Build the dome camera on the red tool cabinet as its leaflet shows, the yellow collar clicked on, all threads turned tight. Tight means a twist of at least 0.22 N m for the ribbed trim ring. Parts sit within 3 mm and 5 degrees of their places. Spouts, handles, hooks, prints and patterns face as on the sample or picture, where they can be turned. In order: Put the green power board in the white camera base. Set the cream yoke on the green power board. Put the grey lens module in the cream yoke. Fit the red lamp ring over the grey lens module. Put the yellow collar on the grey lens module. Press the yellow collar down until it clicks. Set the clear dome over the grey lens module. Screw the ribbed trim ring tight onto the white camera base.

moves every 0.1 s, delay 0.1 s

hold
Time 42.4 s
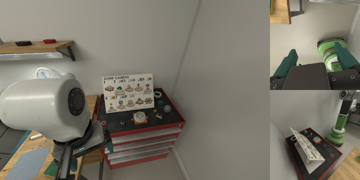C536 R467587277500600500591500541094e466548197 E475536

Re500504502
Re501514502
hold
hold
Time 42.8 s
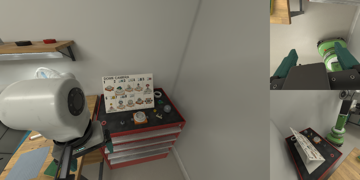C536 R467587277500600500591500541094e466550197 E475536

hold
B501501499
B504504494
B510510487
B516516480
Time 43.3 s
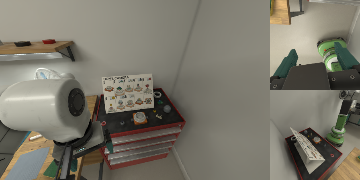C536 R467587277500600500591500541094e466551198 E475536

B521520473
B526524466
B531529460
B535532456
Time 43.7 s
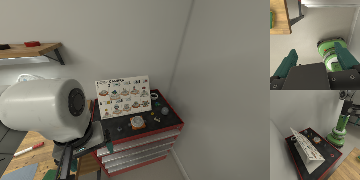C536 R467587277500600500591500541094e465551197 E475536

B537534452
B539536450
B540537449
B540537449
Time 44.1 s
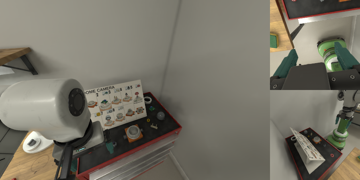C536 R467587277500600500591500541094e466551198 E475536

B539536450
B537535452
B535532455
B531529460
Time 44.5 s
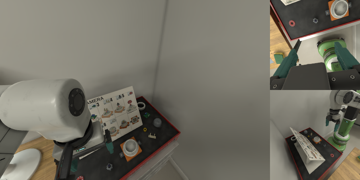C536 R467587277500600500591500541094e466551197 E475536

B527525466
B522521472
R501499500 B516516478
B510510486
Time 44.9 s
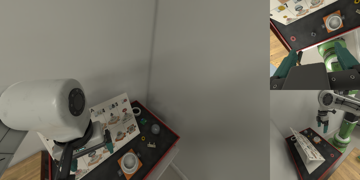C536 R467587277500600500591500541094e466551197 E475536

B505504494
hold
hold
hold
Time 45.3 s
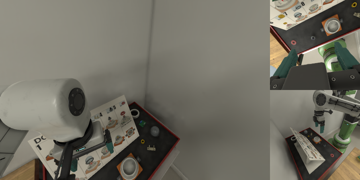C536 R467587277500600500591500541094e466551197 E475536

hold
E500501
E507515
E521542
E536572
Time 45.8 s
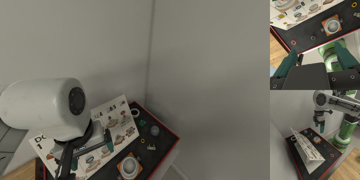C537 R468587277500600500592500540094e466551198 E475537

E546591
E545589
E533566
hold
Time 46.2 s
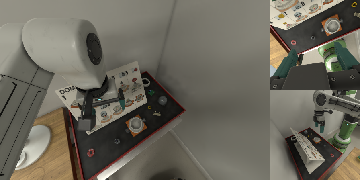C557 R476580285500600500597500524094e461544207 E485557

hold
hold
hold
hold
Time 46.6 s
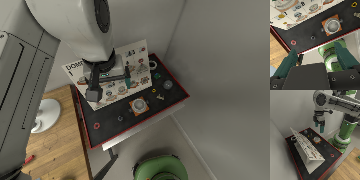C564 R480578288500600500598500518094e459542211 E489564

hold
R501501500500500500480
R507505501500498500500e499495499
R515512503500494500460e498490500
R527519506501489500500e499493508
R538524510501483500460e500506517
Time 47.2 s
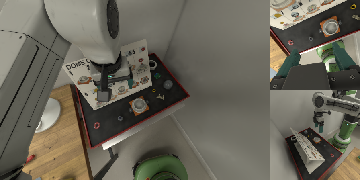C564 R484581289500600500597500524080e459540211 E489564

R544525515501477501460
R545524519502472501460
R544523524502469501464
R541521528502467501500
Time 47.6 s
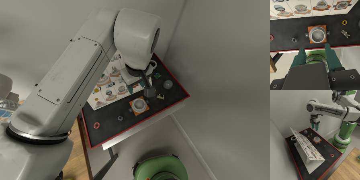C564 R503592295498600502583500556044e460544223 E489564

R539521532502466501500e512507550
R536522534502466502500e514499552
R532522537501466502500e519505552
R530522539501466502500e524514550
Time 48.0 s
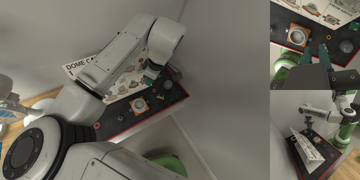C564 R519602309494600502546501589022e466549244 E489564

R528523541501467502500e528516547
R525524541501467502500e531517543
R522526542501466502500e533517539
R519528542501466503500e535516537
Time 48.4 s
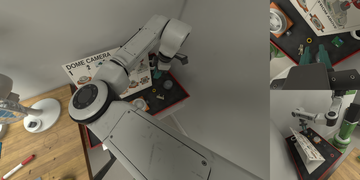C564 R531612326491600499499501600022e478555265 E489564

R517530541500468503500e536516533
R515532539500470502500e537515530
R512534534500474501500e535516523
R509534528501480501500e532517517
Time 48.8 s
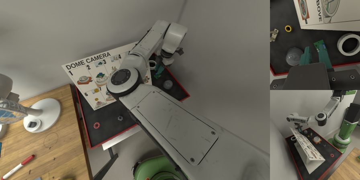C564 R538625343489599493454501589022e494562279 E489564

R505528519501486501500e523514510
R502519511501492501500
R500509505500496500500
hold
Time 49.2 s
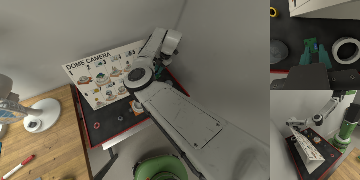C564 R541636350488599491439500579022e505567285 E489564

hold
hold
hold
R500504499
R500509499
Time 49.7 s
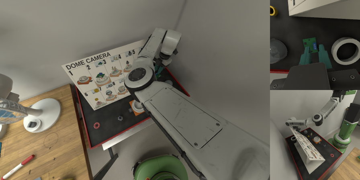C564 R541636350489599491439500579022e505567285 E489564

R500513499
R501513499
R501511499
R500508500
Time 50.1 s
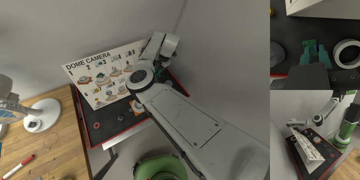C564 R541641350489599491439500579022e506570284 E489564

R499504500
R500501500
hold
R500500500501501500485
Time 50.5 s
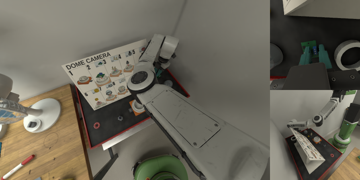C564 R541643350489599491439500579022e507571284 E489564

hold
R500499499500500500500
hold
hold
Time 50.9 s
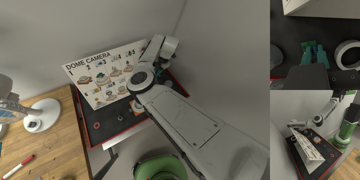C564 R541643350489599492439500579011e507571284 E489564

hold
R500500500
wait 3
R500495500
R500489498
R501479489
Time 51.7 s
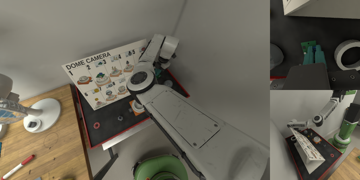C564 R541643350489599492439500579008e507571284 E489564

R503473477500501500500e479494489
R502475464500502500500e473497481
R499480454499503500500e471502474
R494485449499504500500e471505468
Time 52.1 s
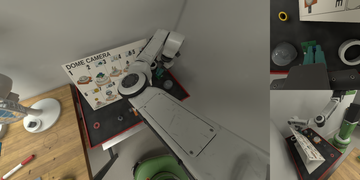C564 R541633341489599492440499580008e499569279 E489564

R489489448499505500500e471506464
R482492450499505500500e470503461
R476494453499504500500e470501459
R469496456499504500500e471499455
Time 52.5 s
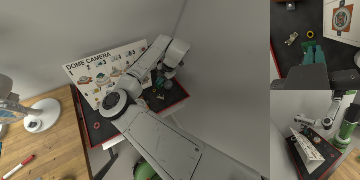C564 R536628320488599493446499584008e486571265 E489564

R465498459499505500500e473497452
R461501463499505500500e475494451
R459503466499504500500e478492451
R460505472499504500500e482491455
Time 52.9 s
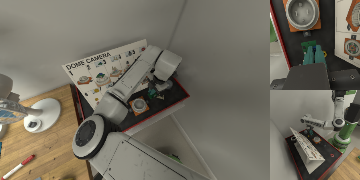C564 R522627303488599494452499588008e474570245 E489564

R463506477500504500500e487492461
R472507485e492495471
R482506490499501500500
R492503496499501500500
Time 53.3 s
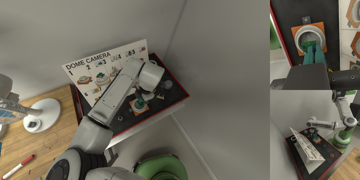C564 R506630293487599494456499590008e468567228 E489564

R497501499
hold
hold
R500501500
R500503499
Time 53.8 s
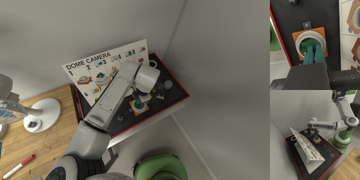C564 R504631292487599494457500590008e467566226 E489564

R501504499
R501504500
R500504500
R500504500
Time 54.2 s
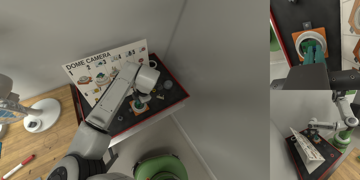C564 R504632292487599494457500590008e468567226 E489564

R500504500
R500504500
R500504500
R500504500
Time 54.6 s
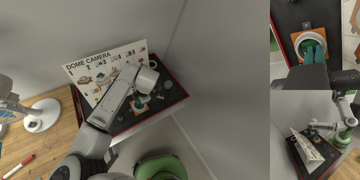C564 R504634292487599494457500590008e468568226 E489564

R500504500
R500503499
R500502499
hold
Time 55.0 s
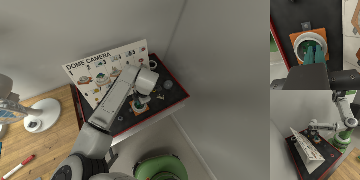C564 R504636292487599494457500590008e469569226 E489564

hold
R500501500500500500504
hold
R500497500
R500491500
R506484503501502500512
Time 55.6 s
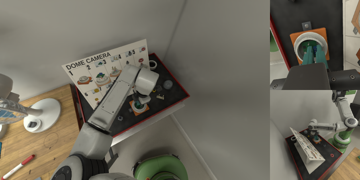C564 R504635292488599494457500590012e468569225 E489564

R517481505501507499500e497490513
R530484510501514498510
R541489514501521496500
R548496516501525495500
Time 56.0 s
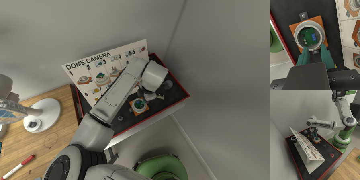C564 R513628295489599497470500595030e468566231 E489564

R551502516501527495500e512503537
R548507514500528495500e513502536
R542511513500528495500e514504531
R533512510500523495500e512504523
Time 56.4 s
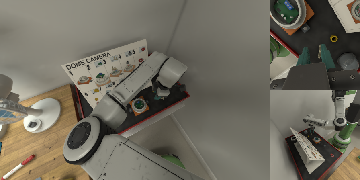C564 R534630301496600500510500599030e473567246 E489564

R522512506500517497500e509505514
R511509503500510498500e506504507
R504504501
hold
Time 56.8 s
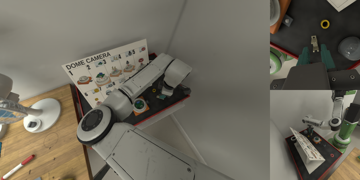C564 R542634304500600500532500595030e477569253 E489564

R500499500500500500500
R500500500
R500502499
R500507499
R501511499
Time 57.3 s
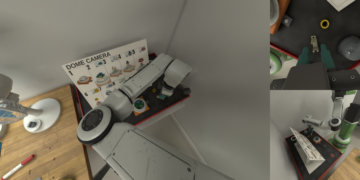C564 R542635304500600500532500595030e477569253 E489564

R500513499
R500512500
R500510500
R500506500
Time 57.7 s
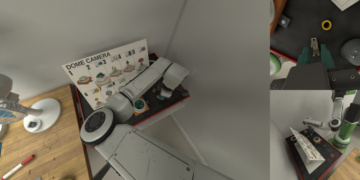C564 R542640303500600500532500595030e478572252 E489564

R500502500
hold
R500500500500500500480
hold
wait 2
